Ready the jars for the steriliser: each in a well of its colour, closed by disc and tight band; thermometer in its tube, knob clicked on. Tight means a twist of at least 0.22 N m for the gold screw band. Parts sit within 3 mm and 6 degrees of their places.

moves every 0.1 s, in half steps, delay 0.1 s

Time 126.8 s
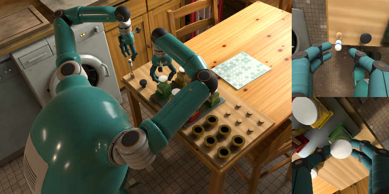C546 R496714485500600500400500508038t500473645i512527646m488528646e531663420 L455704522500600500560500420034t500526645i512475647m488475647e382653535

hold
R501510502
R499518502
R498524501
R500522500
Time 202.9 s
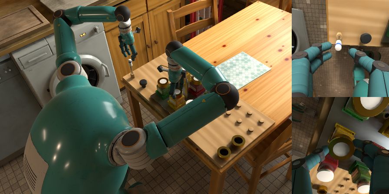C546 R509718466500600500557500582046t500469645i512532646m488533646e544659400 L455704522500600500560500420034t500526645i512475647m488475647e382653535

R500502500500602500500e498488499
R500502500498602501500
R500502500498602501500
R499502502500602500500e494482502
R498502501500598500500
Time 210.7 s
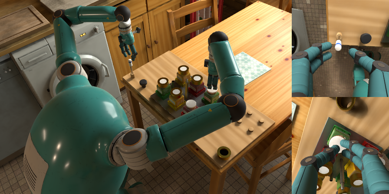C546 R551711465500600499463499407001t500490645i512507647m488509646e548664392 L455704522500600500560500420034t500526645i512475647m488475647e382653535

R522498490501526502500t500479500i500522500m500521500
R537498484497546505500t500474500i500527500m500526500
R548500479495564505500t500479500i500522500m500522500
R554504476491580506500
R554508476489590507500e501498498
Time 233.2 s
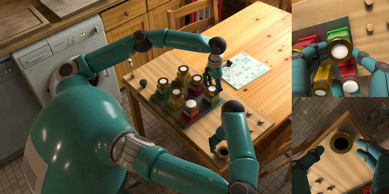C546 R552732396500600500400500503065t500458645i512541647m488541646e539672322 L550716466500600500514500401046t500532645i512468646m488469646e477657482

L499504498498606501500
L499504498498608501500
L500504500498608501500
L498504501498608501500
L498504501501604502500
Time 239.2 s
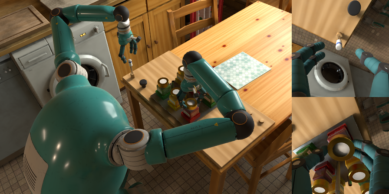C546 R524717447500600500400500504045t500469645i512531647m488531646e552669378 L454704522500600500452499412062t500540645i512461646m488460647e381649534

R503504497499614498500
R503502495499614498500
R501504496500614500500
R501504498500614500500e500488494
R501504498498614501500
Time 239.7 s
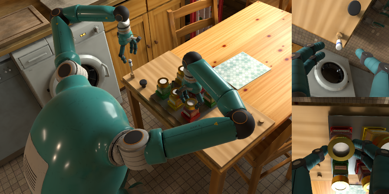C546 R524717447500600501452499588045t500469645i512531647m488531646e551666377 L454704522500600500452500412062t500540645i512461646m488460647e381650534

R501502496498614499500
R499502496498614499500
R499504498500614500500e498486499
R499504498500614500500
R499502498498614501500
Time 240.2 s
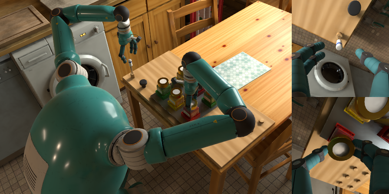C546 R524717447501600501551499586045t500469645i512531647m488531646e551663377 L454704522500600500452499412062t500540645i512461646m488460647e381649534

R499502498498614501500
R499502498500614500500
R500502500500614500500e498486499
R500502500500612500500
R500502500500614500500
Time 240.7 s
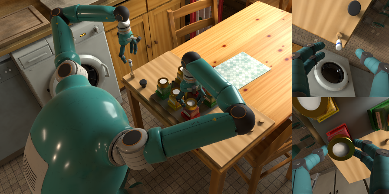C546 R524718447501600500600499500045t500469645i512531647m488531646e550661378 L454704522500600500452499412062t500540645i512461646m488460647e381650534

R500502500500614500500
R500502500500608500500e498486499
R500502500500594500500
R502502499500572500500
R502502499500540500500
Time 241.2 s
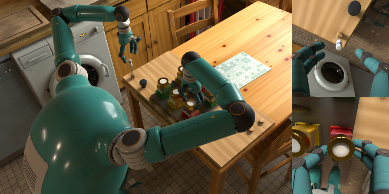C546 R524718448500600500562500422045t500469645i512531647m488531646e550658378 L454704522500600500452499412062t500540645i512461646m488460647e381649534

R500502500500514500500
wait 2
R499500498500500500500t500515496i500487497m500488497
Rt500505499i500496499m500496499
Rt500499500i500501500m500501500
R500500500500496500500t500498500i500502500m500502500
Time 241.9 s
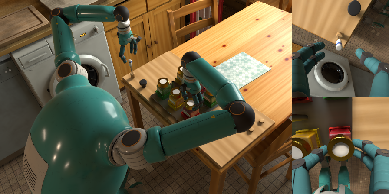C546 R524718447501600500557500418048t500467645i512532647m488532646e550658378 L454704522500600500452499412062t500540645i512461646m488460647e381649534

R500500500500484500500t500498500i500503500m500504500
R500500500500466500500t500498500i500504500
R500500500500432500500t500498500i500503500
R499500498500404500500e501504498
R499500498500392500500
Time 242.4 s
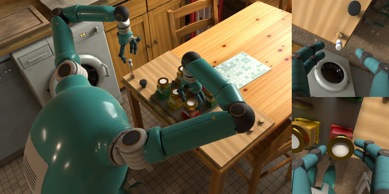C546 R524718447500600500588500453055t500464645i512536647m488535646e550659378 L454704522500600500452499412062t500540645i512461646m488460647e381649534

R499500498500388500500
R499500498498386501500
R501500498500388500500
R501500498500388500500e501508498
R501500498500388500500
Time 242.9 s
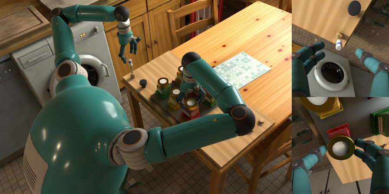C546 R524718447500600500586500552055t500464645i512536647m488535646e551663377 L454704522500600500452499412062t500540645i512461646m488460647e381650534

R502498499500388500500
R502500499500386500500e501508502
R502500499498386501500
R502500499498388501500
R502500499500388500500e501508502
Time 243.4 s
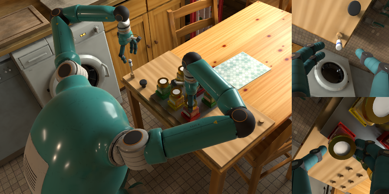C546 R524718446500600500498500600055t500464645i512537647m488536646e551666377 L454704522500600500452500412062t500540645i512461646m488460647e381650534

R502500501500388500500
R502502501500388500500
R501502502500386500500e501506502
R501500502500386500500
R500498500500386500500
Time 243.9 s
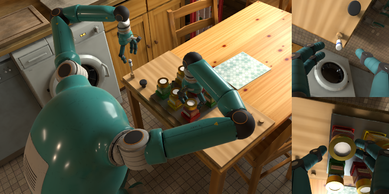C546 R525718447500600500413500549056t500464645i512537647m488536646e551667378 L454704522500600500452499412062t500540645i512461646m488460647e381649534

R501500502500388500500
R501500502500392500500
R501500502500406500500e499500504
R501500502500426500500
R500500500500460500500
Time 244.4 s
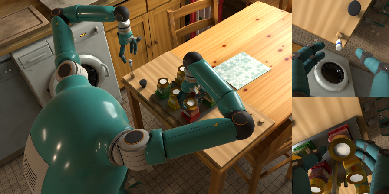C546 R525718447500600500407500462056t500464645i512537647m488536646e552669378 L454704522500600500452499412062t500540645i512461646m488460647e381650534

R500500500
hold
hold
R500500500500500500500t500505500i500495500m500495500
hold
Rt500505500i500495500m500500501
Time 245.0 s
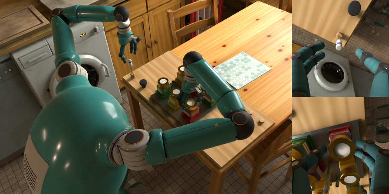C546 R525718447500600500410500457050t500467645i512534647m488534646e552670378 L454704522500600500452499412062t500540645i512461646m488460647e381650534

Rt500501500i500499500m500501500
Rt500507499i500494499m500493499
R500500500500504500500t500515496i500487497m500485497
R500500500500520500500t500522494i500482496m500481496
R500500500499540498500
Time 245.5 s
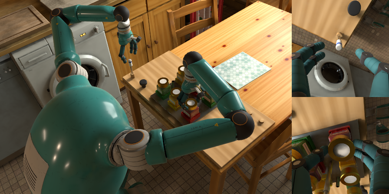C546 R525718447500600500407500462046t500469645i512532646m488533646e552670378 L454704522500600500452499412062t500540645i512461646m488460647e381650534

R500500500499572498500t500522493i500482496m500481496
R499502498500598500500
R501502498502610499500e500488492
R501502498500612500500
R502502499500612500500
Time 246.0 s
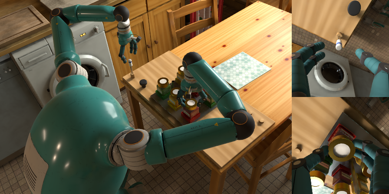C546 R525718447500600500411500545046t500470645i512532646m488533646e551668378 L454704522500600500452500412062t500540645i512461646m488460647e381649534

R499502498500614500500
R499502498499614498500e499488498
R499502498498612501500
R501502498500614500500
R501502498500614500500
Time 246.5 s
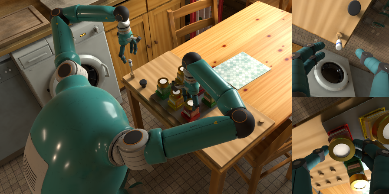C546 R524718447500600500493500600046t500470645i512532646m488533646e551666377 L454704522500600500452499412062t500540645i512461646m488460647e381650534

R500502500500614500500e498488499
R500504500498612501500
R500504500498614501500
R500504500500614500500
R502504499499612498500e498484499
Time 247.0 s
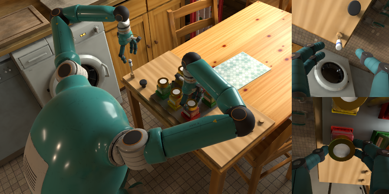C546 R524718447500600500583500556046t500470645i512532646m488533647e551664377 L454704522500600500452499412062t500540645i512461646m488460647e381650534

R502504499500612500500
R502504499498614501500
R502504499498608501500
R502504499499584498500
R501502498499556498500
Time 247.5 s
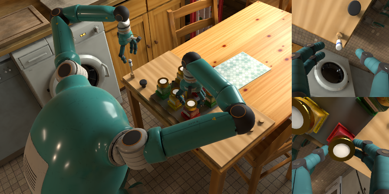C546 R524718448500600500594500465046t500470645i512531646m488533647e550661378 L454704522500600500452499412062t500540645i512461646m488460647e381649534

R501502496500528500500
R501502496498512501500
R501502498
hold
Rt500516496i500487498m500486497 L500504500t500496500i500504500m500504500
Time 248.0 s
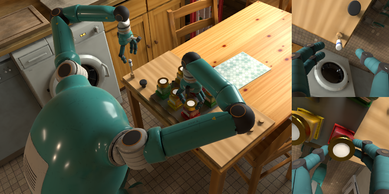C546 R524718448500600500589500454045t500469645i512531646m488533647e550661378 L454704522500600500452499412062t500540645i512461646m488460647e381649534

R501502498500502500500t500506499i500496499m500495499 L500520500t500495500i500505500m500505500
Rt500499500i500501500m500501500 L501538498m500505500
R501500498t500498500i500502500m500502500 L501542498t500495500i500505500m500505500
Rt500498500i500503500m500504500 L500534500t500496500i500505500m500505500
R500496500t500497500i500504500m500505500 L500518500t500495500i500505500m500505500
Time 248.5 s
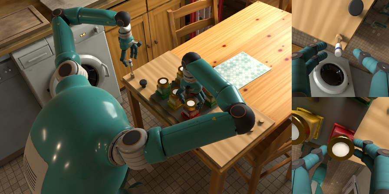C546 R524718447500600500589500454051t500466645i512533647m488534647e550661378 L454712522499600500452499412049t500534645i512467646m488467647e381651534

R500490500t500491500i500508500m500507500 Lt500496500i500505500m500505500
R501474498t500491500 L500500500t500496500i500505500m500505500
R506458490t500494500e495474489 Lt500496500i500505500m500505500
R516446473t500499500 Lt500496500i500504500m500505500
R527444454 Lt500496500i500504500m500505500
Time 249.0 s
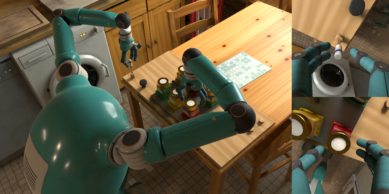C546 R525710445500600500588500453066t500457645i512541647m488541647e550656374 L454713522500600499452499412036t500528645i512474646m488474647e381651534

R535446437500498500500 Lt500496500i500504500m500505500
R541452427 Lt500496500i500504500m500505500
R541456427 Lt500496500i500504500m500505500
R538460432 Lt500496500i500504500m500505500
R529466447 Lt500496500i500504500m500505500
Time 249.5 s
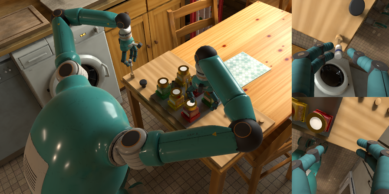C546 R535697427500600501589500454066t500458645i512541647m488541647e548653354 L454713522500600500452499412024t500522645i512480646m488481647e381651534

R521476463 Lt500496500i500504500m500505500
R512488482 Lt500496500i500504500m500505500
Lt500496500i500504500m500505500
Lt500496501i500504501m500505500
Lt500496500i500504500m500506499
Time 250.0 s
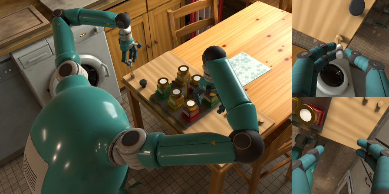C546 R538694421500600500589500454066t500458645i512541647m488541647e547652349 L454713522500600500452499412012t500516645i512485647m488488647e381651534

Lt500498500i500505500m500503500
Lt500501500i500506500m500500499
Li500505500
Li500505500
L500496500t500497499i500501499m500502499
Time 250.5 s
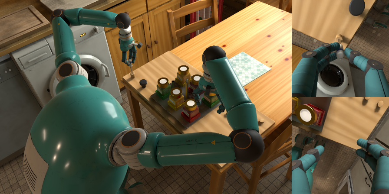C546 R538694422500600500589500454066t500458645i512541647m488541647e547652349 L454713522500600500452499412009t500516646i512492647m488488646e381651534

L500488500t500493498i500503498m500505499
L500466500t500491496i500505497m500506498
L505448497t500492497m500506498
L524436488m500507498
L546436478
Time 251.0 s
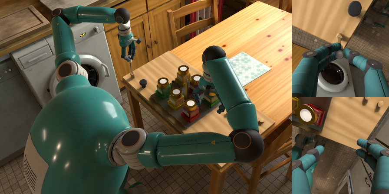C546 R538694422500600500589500454066t500458645i512541647m488541647e547652349 L456703521500600500452500412005t500513645i512494645m488489646e383649534

L571452465m500508497e579462500
L590472456e598458495
L598488449502500499500
L598498449t500493497
L600500449t500492497m500509497
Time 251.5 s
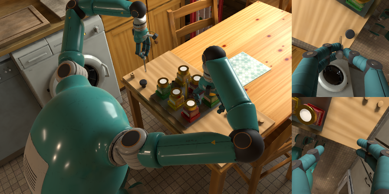C546 R538694422500600500589500454066t500458645i512541647m488541647e547652349 L479696509499600500452500412005t500513645i512494645m488489647e409640533

L600502449t500491496i500505498m500509496e606486472
L599504451m500510496e601488465
L591508453e592494464
L573510462e572500469
L551508474
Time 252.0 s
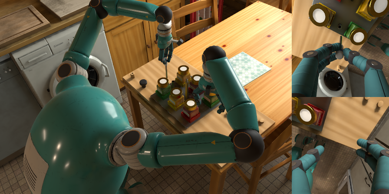C546 R538694422500600500589500454066t500458645i512541647m488541647e547652349 L503697496499600500452500412004t500513645i512495645m488489646e435638524

L526504487
L507502496
hold
hold
L502506506i500503499m500511495
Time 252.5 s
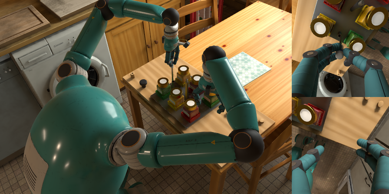C546 R538694422500600500589500454066t500458645i512541647m488541647e547652349 L507698495500600500452500412004t500513645i512495645m488489646e438639522

L505512511
L503514510
L501512504
L500514500
L500516500
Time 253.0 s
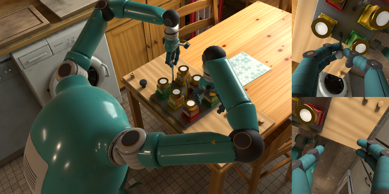C546 R538694422500600500589500454066t500458645i512541647m488541647e547652349 L508700496500600500452500412004t500513645i512495645m488490646e438640523

L498514501
L498514501
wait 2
L498502501
L498492501
L500488500
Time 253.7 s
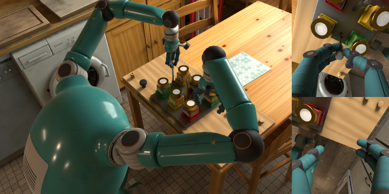C546 R538694422500600500589500454066t500458645i512541647m488541647e547652349 L507701496500600500452500412003t500513644i512495645m488490646e438640523

L500486500
hold
hold
hold
L498500501
L494504502
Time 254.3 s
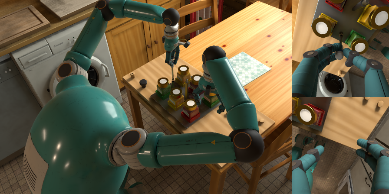C546 R538694422500600500589500454066t500458645i512541647m488541647e547652349 L507699496500600500452500412003t500513644i512495645m488490646e438640523

L495508503
L499510502
L500514500t500492497i500502500m500512495
L499516498
L500512500
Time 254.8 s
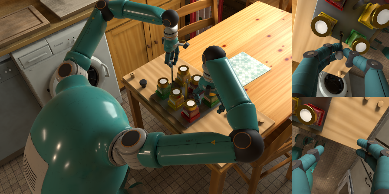C546 R538694422500600500589500454066t500458645i512541647m488541647e547652349 L507701497500600500452500412003t500513644i512495645m488490646e437641524

hold
hold
hold
L498500501
L498492501
L500488500
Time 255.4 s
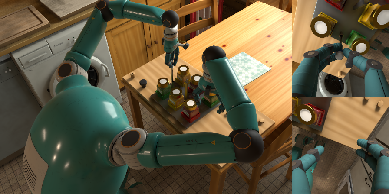C546 R538694422500600500589500454066t500458645i512541647m488541647e547652349 L506701497500600500452500412003t500513645i512495646m488490646e437641524

L500486500
hold
L500496500
Le497492497
hold
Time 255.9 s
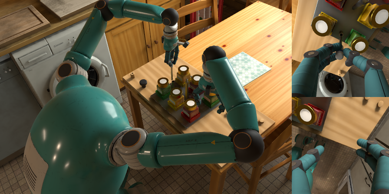C546 R538694422500600500589500454066t500458645i512541647m488541647e547652349 L506699497500600500452500412003t500513645i512495646m488490646e437640523

hold
L505502497
L511506493
L509508496
L504510499
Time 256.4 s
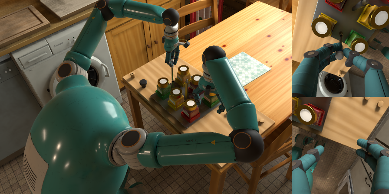C546 R538694422500600500589500454066t500458645i512541647m488541647e547652349 L508699496500600500452500412003t500513645i512495646m488490646e439640522

L498514501
L498518501
hold
hold
hold
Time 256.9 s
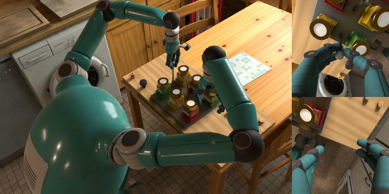C546 R538694422500600500589500454066t500458645i512541647m488541647e547652349 L508702496500600500452500412003t500513645i512495646m488490646e439641523

hold
L499510496
L498522492
L498534494
L499538498
L500534500
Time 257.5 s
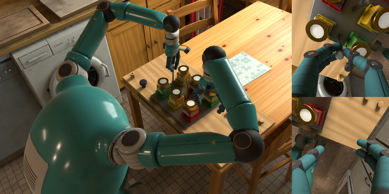C546 R538694422500600500589500454066t500458645i512541647m488541647e547652349 L508708495500600500452500412004t500513645i512495646m488490646e440644524

L500526500
L500514500
hold
hold
L500506500500498500500t500494498i500501500m500509497
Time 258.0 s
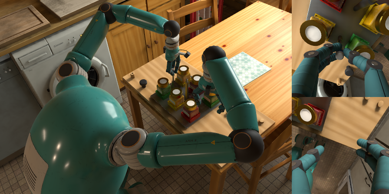C546 R538694422500600500589500454066t500458645i512541647m488541647e547652349 L508711495500600500452500412003t500513645i512496646m488490646e440645524

L500504500t500498499i500501500m500503499
L500502500t500501500i500499500m500499500
L500500500t500502500i500498500m500498500
L500496500t500503500i500496500m500497500
L498492501t500504500i500495500m500496500
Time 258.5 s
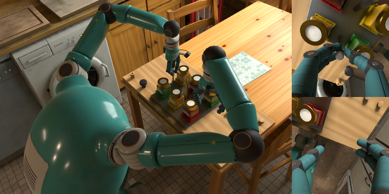C546 R538694422500600500589500454066t500458645i512541647m488541647e547652349 L508711495500600500453500412008t500516645i512494646m488487646e440645524

L486488504t500513500i500480500m500487500
L467490507t500520501i500475501m500480501e468486511
L437496512t500515501i500478501
L413504516t500508500
L403524517i500494500
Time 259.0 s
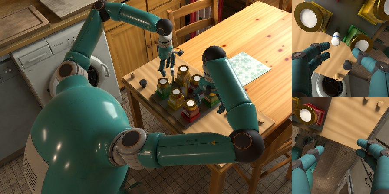C546 R538694422500600500589500454066t500458645i512541647m488541647e547652349 L495710497500600500453501412049t500534646i512469647m488468647e428643529

L401544518
L406560519
L413562516e427522521
L433552511e440516516
L453534508e459514509
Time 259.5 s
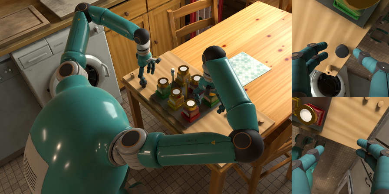C546 R538694422500600500589500454066t500458645i512541647m488541647e547652349 L472724502501600500453501412051t500535645i512466647m488467647e408648536

L474518505e480506503
Le494502502
L500500500500502500500
hold
hold
